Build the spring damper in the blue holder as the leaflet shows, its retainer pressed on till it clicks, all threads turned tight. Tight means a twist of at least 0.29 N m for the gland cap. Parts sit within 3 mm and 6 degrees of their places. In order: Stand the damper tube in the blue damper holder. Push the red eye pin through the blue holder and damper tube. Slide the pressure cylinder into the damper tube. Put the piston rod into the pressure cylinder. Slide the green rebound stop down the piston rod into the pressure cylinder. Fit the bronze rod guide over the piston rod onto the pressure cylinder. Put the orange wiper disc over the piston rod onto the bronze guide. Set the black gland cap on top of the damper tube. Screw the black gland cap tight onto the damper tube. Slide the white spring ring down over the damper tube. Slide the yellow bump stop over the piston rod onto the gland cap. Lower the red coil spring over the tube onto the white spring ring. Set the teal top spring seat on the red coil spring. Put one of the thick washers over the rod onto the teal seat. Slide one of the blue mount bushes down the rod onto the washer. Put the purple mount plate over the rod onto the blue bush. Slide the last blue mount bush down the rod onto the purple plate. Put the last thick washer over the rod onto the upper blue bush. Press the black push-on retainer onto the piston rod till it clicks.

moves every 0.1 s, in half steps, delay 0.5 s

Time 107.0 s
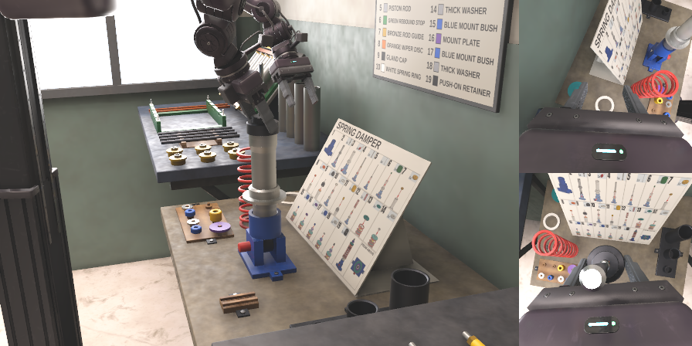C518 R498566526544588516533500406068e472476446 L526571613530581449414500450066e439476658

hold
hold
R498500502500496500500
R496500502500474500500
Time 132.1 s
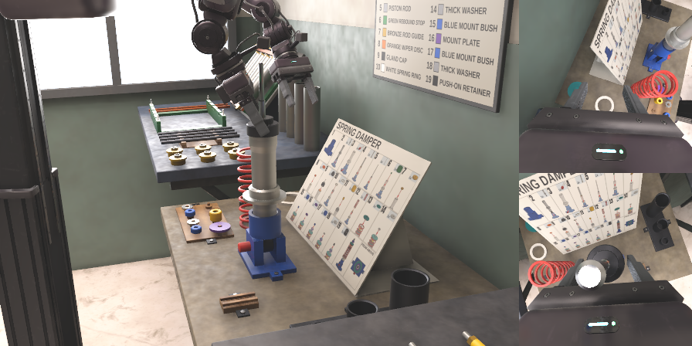C518 R497567526547588501503500400079e475481455 L526571612530581449414500450066e439476658

R496498504502404500500e477462457
R496498504502400500500
R496498502502400500500
R496498500502402500500
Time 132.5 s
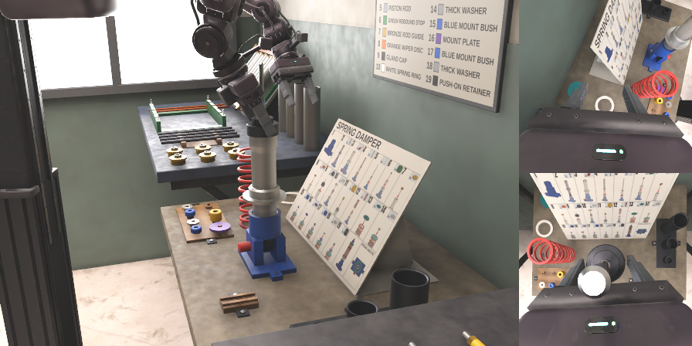C518 R497567526540589522549499413079e470472441 L526571612530581449414500450066e439476658

R494498498502402500500
R494498498500400500500
R492498498500402500500
R492498498500404500500
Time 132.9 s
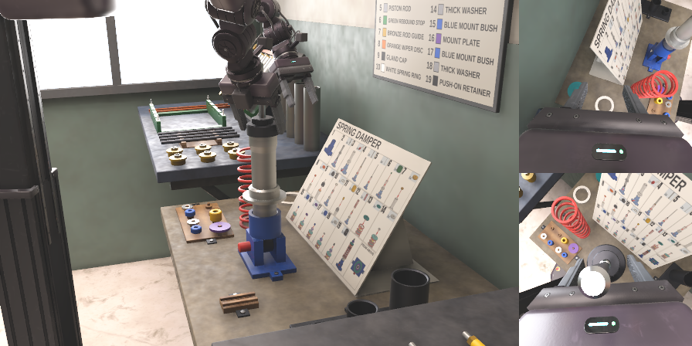C518 R497567527515589544595499470079e467465436 L526571612530581449414500450066e439476658

R494498496500406500500
R496496496500420500500
R496496496500438500477
R496498496500462500500
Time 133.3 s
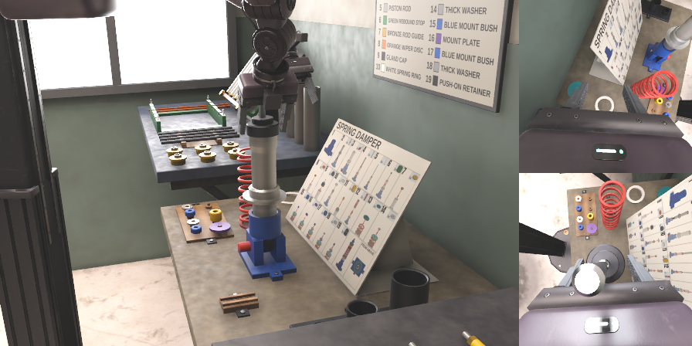C518 R496567527480588542590499544079e474459447 L526571612530581449414500450066e439476658

R496498496500486500500
hold
R496500496500500500500
hold
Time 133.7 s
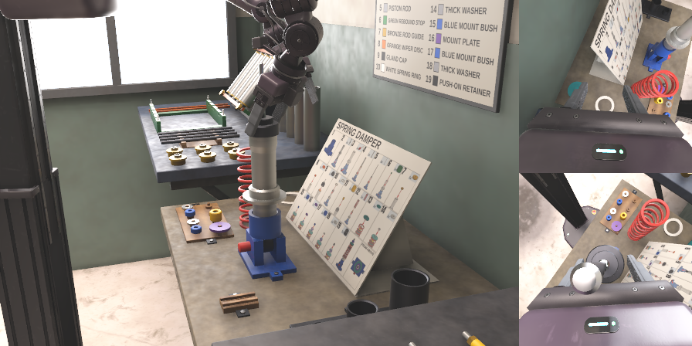C518 R495567527459588523548500588079e480453468 L526571613530581449414500450066e438476658

hold
hold
hold
R498500500500518500500
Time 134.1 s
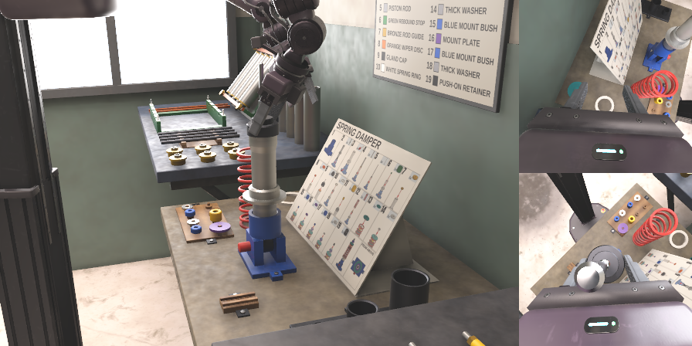C518 R495567526458588520543500590067e480453470 L526571612530581449414500450066e438476658

R498500500500540500500
R498500500500552500500
R500500500500560500500
R500500500500566500500
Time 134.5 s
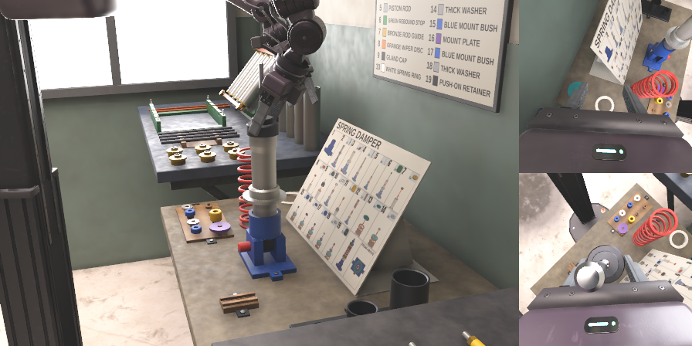C518 R495567526458588520543500590067e480453470 L526571612530581449414500450066e439476658

R500502500500568500500
R500502500502570500500
R500502500502570500500
R500502498502570500500
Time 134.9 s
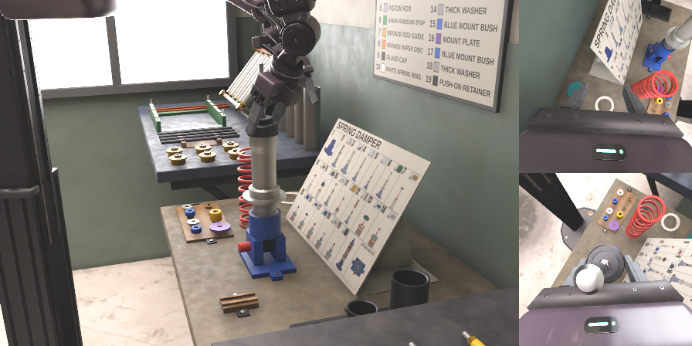C518 R496567527468589534573500569067e477456457 L526571612530581449414500450066e439476658

R500502498502570500500
R500502498500570500500e485518478
R500502498500568500500
R500502498500568500500
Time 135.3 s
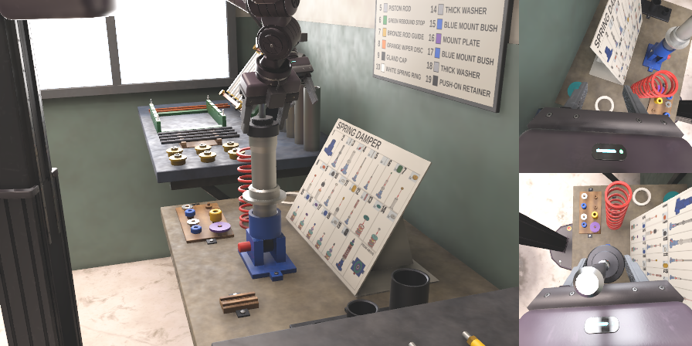C518 R496567527490589545598500522067e471462441 L525571612530581449414500450066e439476658

R500502496500570500500
R498502496500570500500
R498502496500570500500
R498502496500568500500
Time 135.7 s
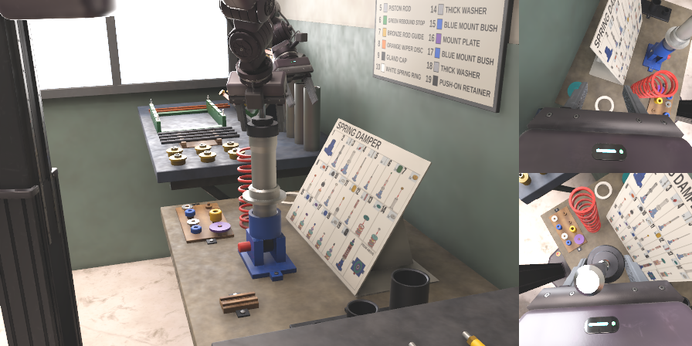C518 R497567527515588544595500468067e466466435 L525571612530581449414500450066e439476658

R498502496500568500500e529526553
R496502496500564500500
R496502496500558500500
R496502496500550500500
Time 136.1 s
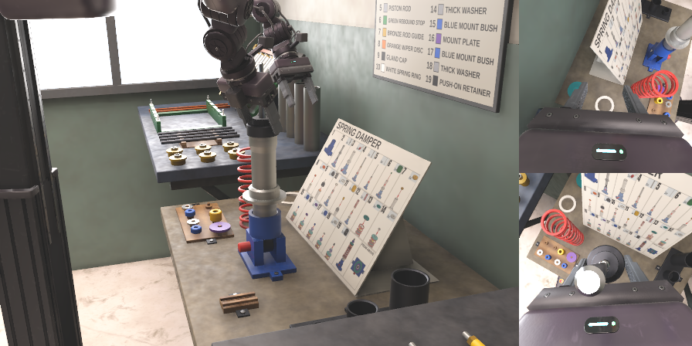C518 R497567527536588530564500423067e467472437 L526571613530581449414500450066e439476658

R496502496500540500500
R496502498500524500500
hold
hold
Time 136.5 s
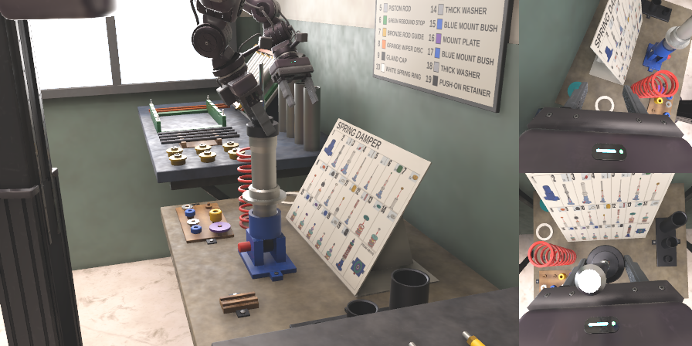C518 R498567526546588509521500402067e473478449 L526571613530581449414500450066e439476658

hold
R496502498500498502511
hold
hold
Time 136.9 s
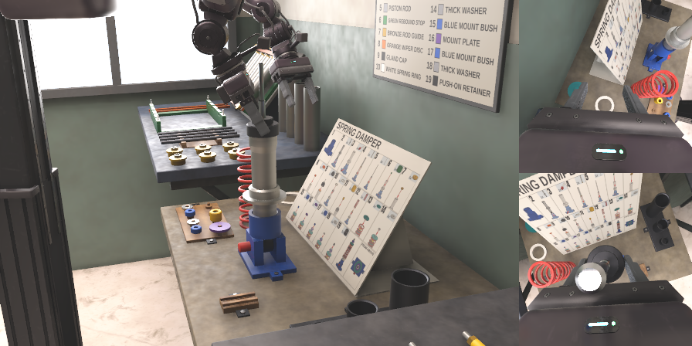C518 R498567526548588500501500400067e475482456 L526571612530581449414500450066e439476658

hold
R496500498
R496498498500500500500
R496498498500496500500
R496500500500474500500
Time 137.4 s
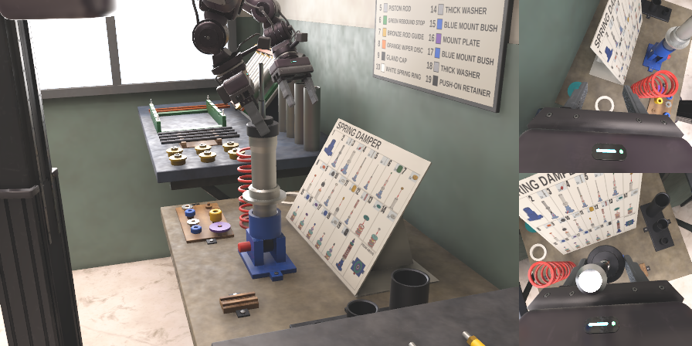C518 R498567526547588500501500400071e475482455 L526571612530581449414500450066e439476658

R496500500500450500500e487464444
R498498500502432500500e482444430
R498498500502420500500
R496496500502410500500
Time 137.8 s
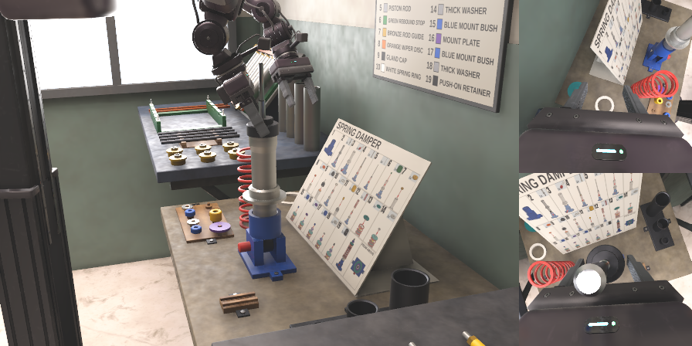C518 R497567526547588501502500400078e475482455 L526571612530581449414500450066e439476658

R496496502502404500500
R496498504502402500500
R496498502500400500500
R496498500500400500500e517468522
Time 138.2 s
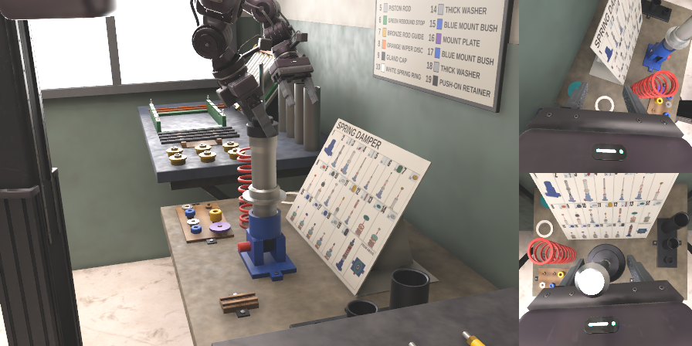C518 R497568526541589522548499413078e470472441 L526571612530581449414500450066e439476658

R496498500502400500500
R494498498502402500500
R492498498500402502500
R492498498500404500500
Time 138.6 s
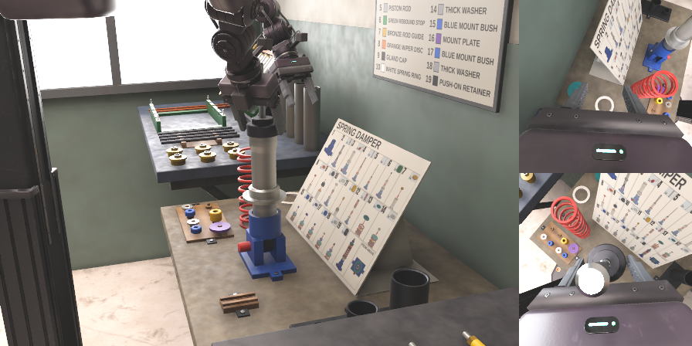C518 R496567527515589544595500469078e467466435 L525571612530581449414500450066e439476658

R494496498500406500500
R496498496500420500500
R496498496500438500477
R496498494500462500500
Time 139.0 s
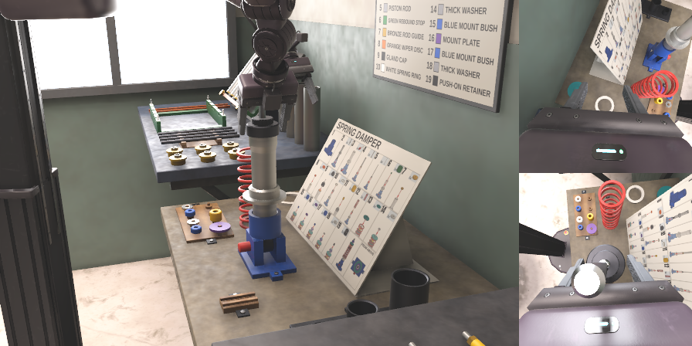C518 R496568527480588542590500543078e474459447 L526571612530581449414500450066e439476658

R496498496500486500500
hold
R496500496500500500500
hold
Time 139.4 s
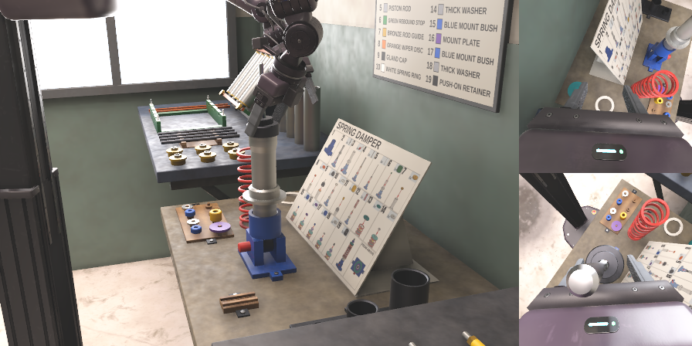C518 R495567527459588523549500587078e480454468 L526571613530581449414500450066e438476658

hold
hold
hold
R498500498500518500500
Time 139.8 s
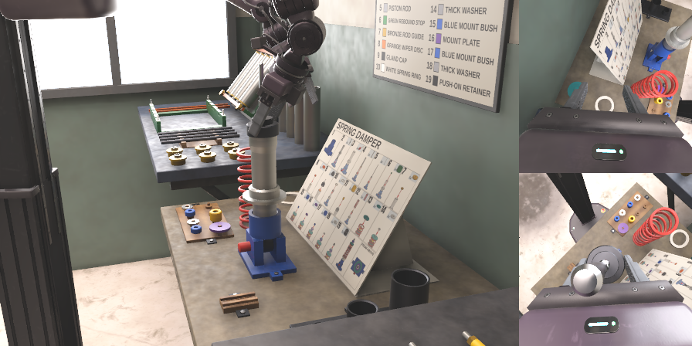C518 R495567526458588520543500590068e480453471 L525571612530581449414500450066e438476658

R500500500500538500500
R500500500500552500500
R500500500500560500500
R500500500500566500500
R500500498500570500500
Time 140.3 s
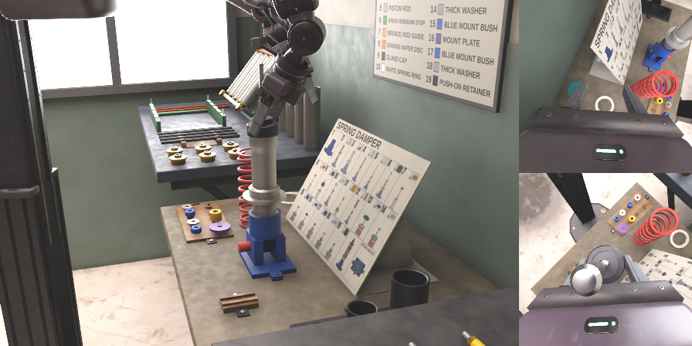C518 R495567527458588521545500589068e480453469 L526571612530581449414500450066e439476658

R500500498502570500500
R500500498502570500500
R500500498500570500500
R500500498500570500500
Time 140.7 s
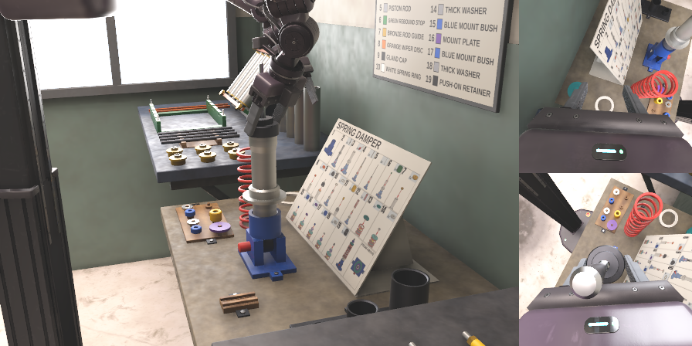C518 R495567527470589536577500564068e476458453 L525571612530581449414500450066e439476658

R500500498502568500500
R500500496502568500500
R500500496500570500500
R498500496500570500500
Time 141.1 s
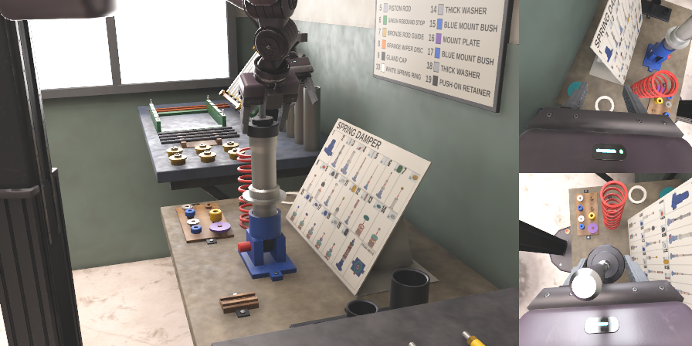C518 R496567527493589546599500515068e470463439 L525571612530581449414500450066e439476658

R498500496500568500500e510518516
R498500496500568500500
R498500496500570500500
R496500494500570500500
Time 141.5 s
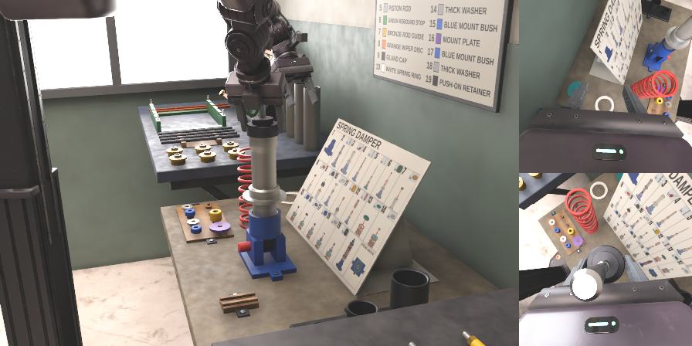C518 R497567527518589543592500462068e466469434 L526571612530581449414500450066e439476658

R496500496500564500500
R496500496500556500500
R496500496500538500500
R494500498500520500500
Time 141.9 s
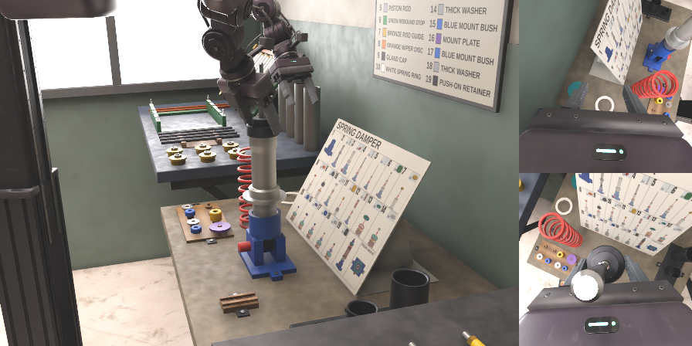C518 R498567527537589528559500419068e469473439 L526571613530581449414500450066e439476658

R494500498500514500500
R494500498500514500500e509502522
R494500498500512500500
R496500498500512500500
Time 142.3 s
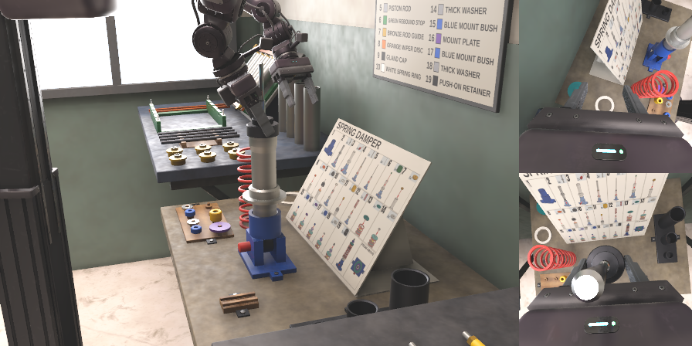C518 R498567526546588508517500401068e473480450 L526571613530581449414500450066e439476658

hold
hold
hold
R494500498500500500511
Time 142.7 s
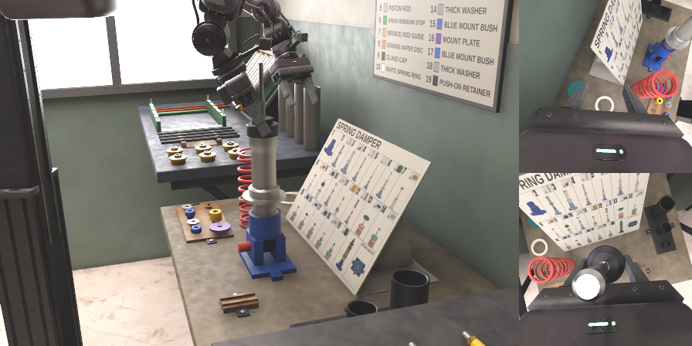C518 R498567526547588503505500400068e474481454 L526571612530581449414500450066e439476658

hold
hold
hold
hold
hold
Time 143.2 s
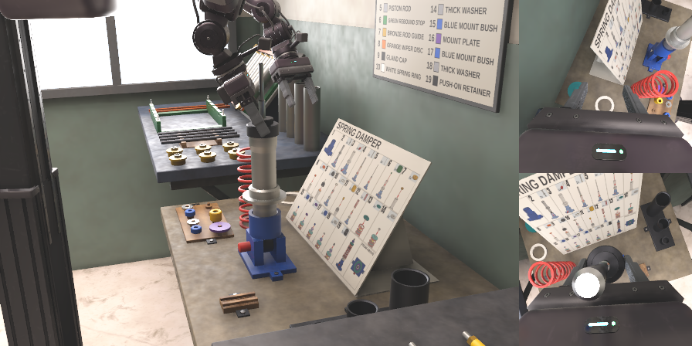C518 R498567526547588500501500400068e475482455 L526571612530581449414500450066e439476658

R498498500500486500500
R498498500500462500500
R498500498500438500500e482456436
R496498498500424500500
R496496500502414500500
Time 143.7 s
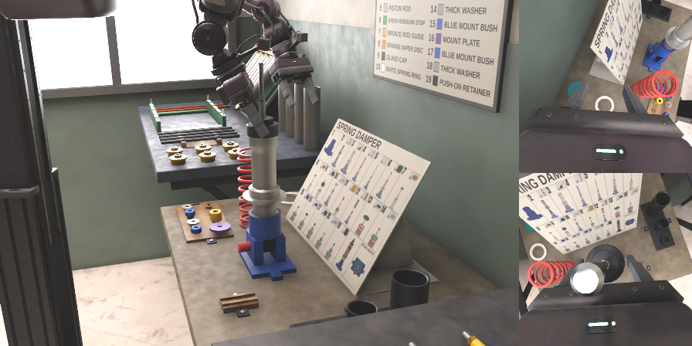C518 R497567526547588501501500400079e475482455 L525571612530581449414500450066e439476658

R496498504502406500500
R496498504502402500500e483462468
R496498502502402500500
R496496502502400500500
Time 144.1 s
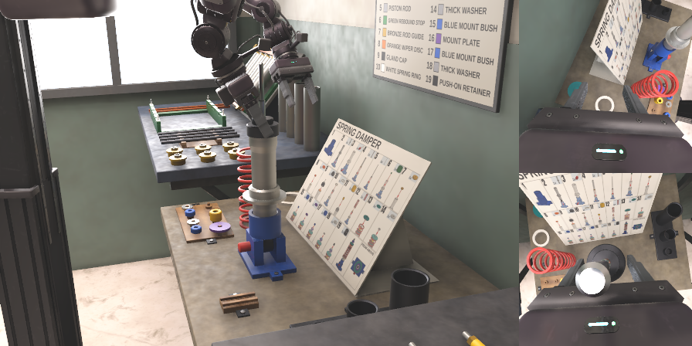C518 R497568526544589515534499406079e471474443 L526571612530581449414500450066e439476658

R496498500500400500500
R494498498500402500500
R494498496500402500500
R494498496500402500500
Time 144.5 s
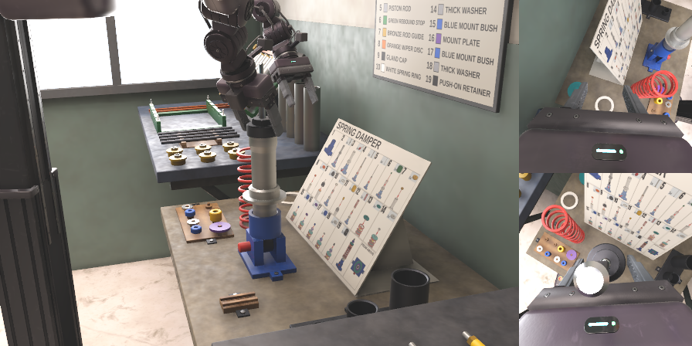C518 R496568527523589540587500452079e467466435 L525571612530581449414500450066e439476658

R494498498500404502500
R494498498500412502500
R494496496500428500500
R494498496500448498477
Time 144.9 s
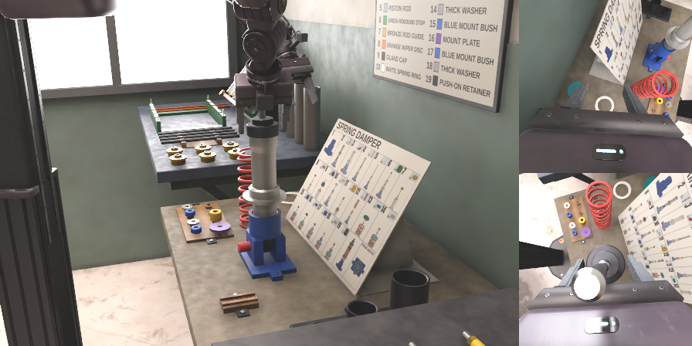C518 R496568527488589545597500525079e473460445 L526571612530581449414500450066e439476658

R496498494500474500500
R498498494500494500500
R498500496
hold
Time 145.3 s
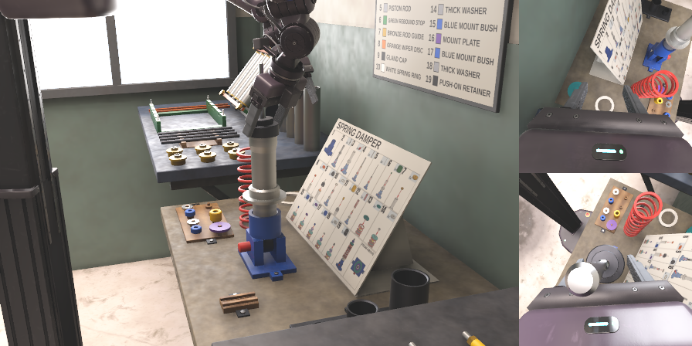C518 R495567527461588527557500582079e480454466 L526571613530581449414500450066e439476658

hold
hold
hold
R496500500500520500500
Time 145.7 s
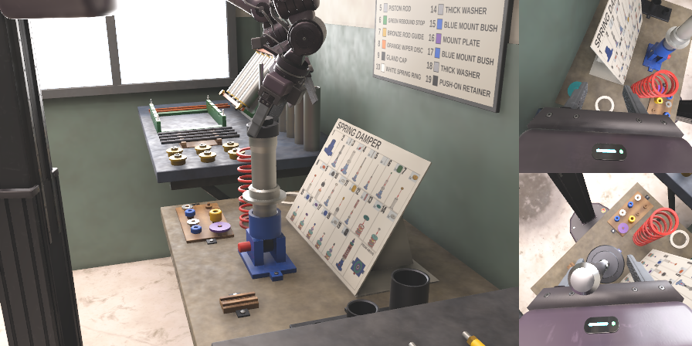C518 R495567526458588520543500591068e480453471 L525571612530581449414500450066e439476658

R498500500500540500500
R498500498500552500500
R498500500500558500500
R498500500500564500500
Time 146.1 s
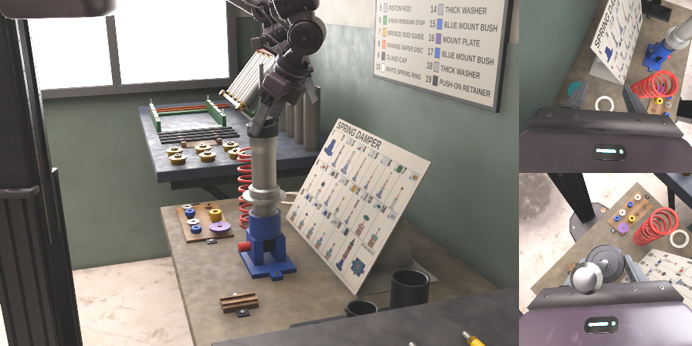C518 R495567526458588520543500590068e480453471 L526571612530581449414500450066e439476658

R498500500502568500500
R498500500502570500500
R500500500502570500500
R500500500502570500500
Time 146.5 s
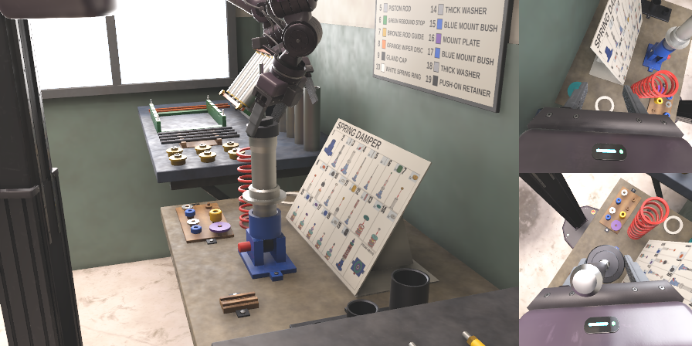C518 R496567527466589532568500573068e477457457 L526571612530581449414500450066e439476658

R500500498502570500500
R500500498502570500500
R500500498502570500500
R500500498500570500500e496518496
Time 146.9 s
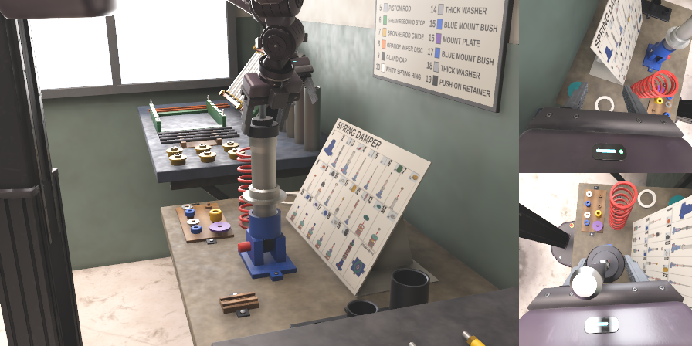C518 R496567527487589544596500529068e471462442 L526571612530581449414500450066e439476658

R498500498500568500500
R498500496500568500500
R498500496500570500500
R498502496500570500500
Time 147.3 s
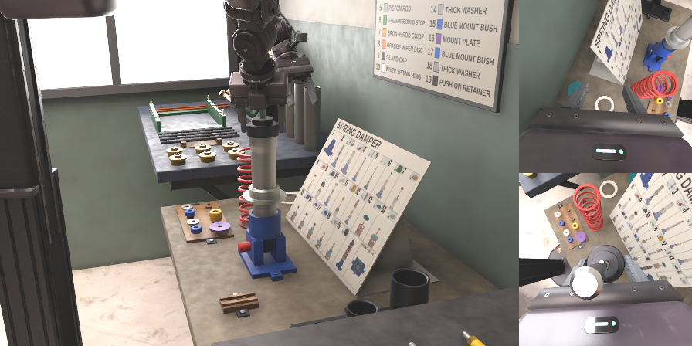C518 R497567527512589545597500475068e466468434 L525571612530581449414500450066e439476658

R498502496500568500500
R496502496500564500500e529528559
R496502496500558500500
R496502496500550500500
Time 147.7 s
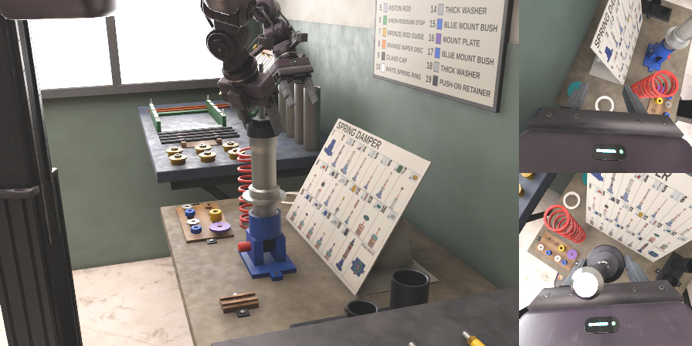C518 R497567527533589532570500428068e467472437 L526571613530581449414500450066e439476658

R496500496500540500500
R496500498500522500500
hold
R496500498500502500500
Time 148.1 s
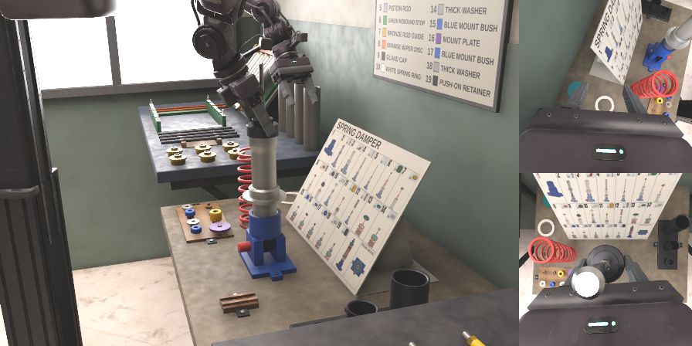C518 R498567526545588512526500403068e473479448 L526571613530581449414500450066e439476658

hold
hold
R496500498500500500511
hold
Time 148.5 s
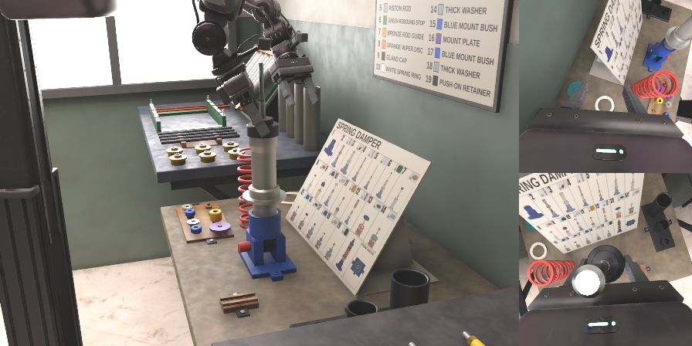C518 R498567526547588501502500400068e474482455 L526571612530581449414500450066e439476658

hold
hold
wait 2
R498498498500494500500
R498500500500472500500
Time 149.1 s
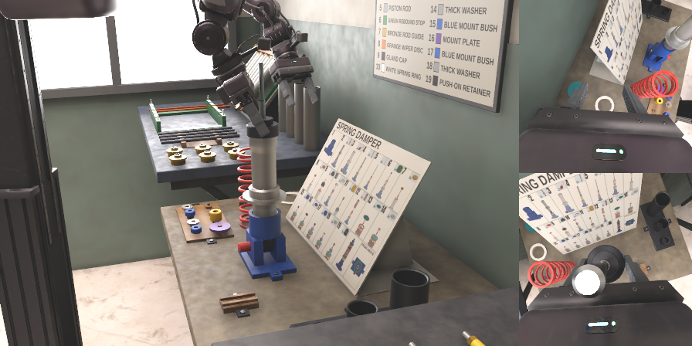C518 R498567526547588500501500400068e475482455 L526571612530581449414500450066e439476658

R498500500500448500500e485466442
R496498498500430500500e480450429
R496496500502422500500
R496496502502412500500e471458441
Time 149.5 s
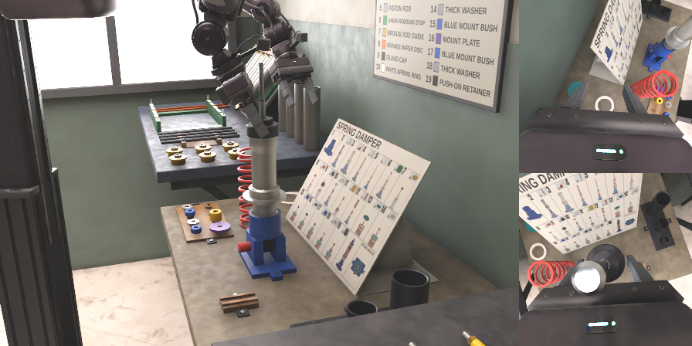C518 R497567526547588501502500400079e474482455 L525571612530581449414500450066e439476658

R496498502502402500500
R498498504502398500500
R496496502502398500500e502466500
R496496500502398500500
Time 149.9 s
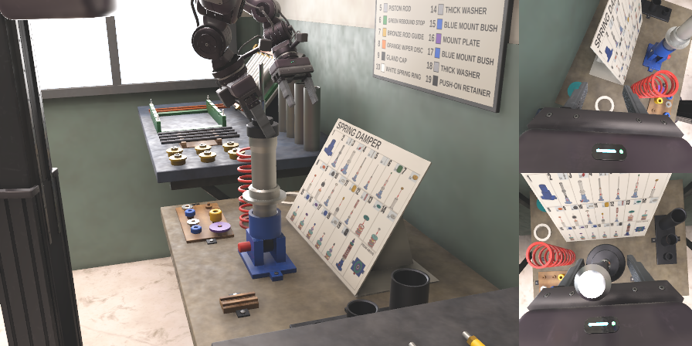C518 R497568526542589519542499409079e470474441 L526571612530581449414500450066e439476658

R496498500502400500500
R494498498500414500500
R494498498500432500477
R494498498500458502500
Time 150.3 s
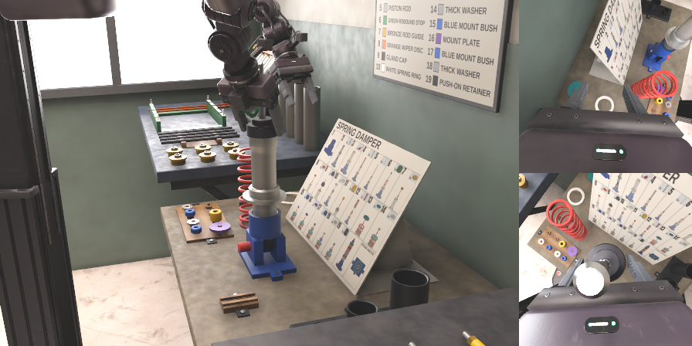C518 R496568527518589542592500462079e467466435 L525571612530581449414500450066e439476658

R496498498500484500500
R496498496
R498498496500500500500
R498498496
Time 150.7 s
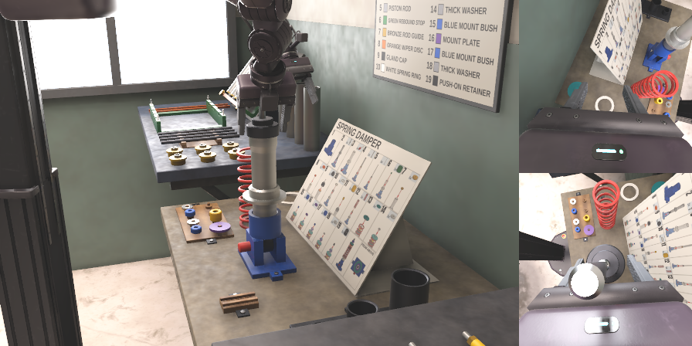C518 R496568527486588544595500530079e473460445 L526571612530581449414500450066e438476658

hold
hold
hold
R498498496500504500500
